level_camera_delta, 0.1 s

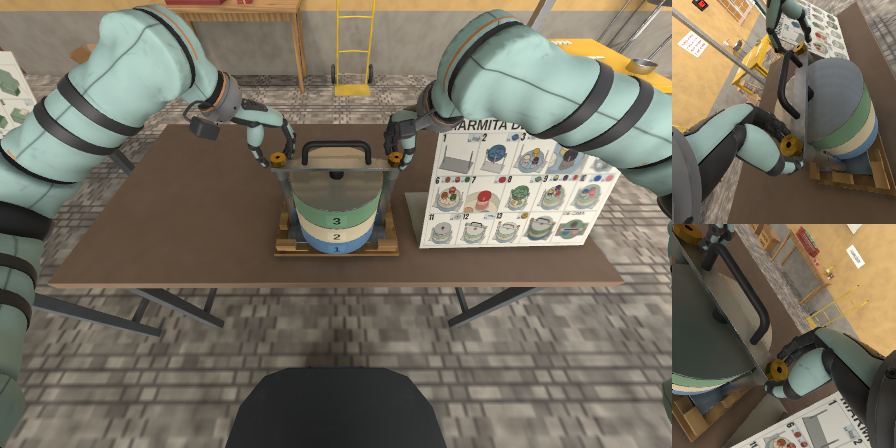R 114 273 344, 1 100 -1, -28 1 96, 33, tips 13 17 104, 18 64 106, 4 61 105. L -112 273 344, 0 100 -1, -80 0 -60, 34, tips 13 -17 105, 17 -63 106, 4 -62 106. Base. Head 0 43. Camera 505, 0 82 57, 100 0 0

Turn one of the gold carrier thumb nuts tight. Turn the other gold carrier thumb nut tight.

R500501501500463501501t500500500i500499499m500500500 L501499501500459500501t500500500i500499500m500500500 B500500500
